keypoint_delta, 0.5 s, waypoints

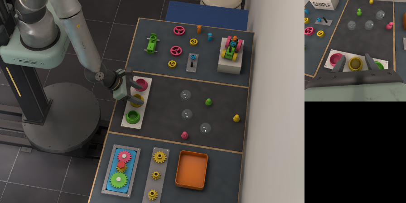R -83 1457 958, 65 76 7, 11 0 -99, 60. Base. Camera 1514, -2 84 54, 100 2 0

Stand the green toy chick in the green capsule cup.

R608478496502499478498499522 B500500500
